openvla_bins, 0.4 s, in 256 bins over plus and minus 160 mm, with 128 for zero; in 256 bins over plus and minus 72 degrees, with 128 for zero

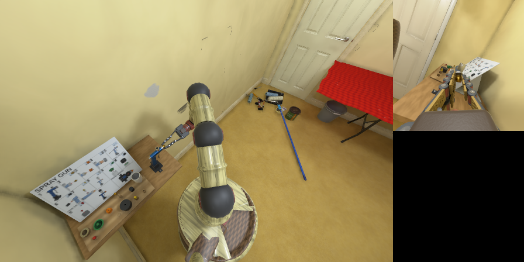R -205 92 935, -68 58 -44, -63 -77 -5, 16. Base. Camera 957, 0 -60 -80

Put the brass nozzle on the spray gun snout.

128 128 128 128 128 128 54 128 128 128
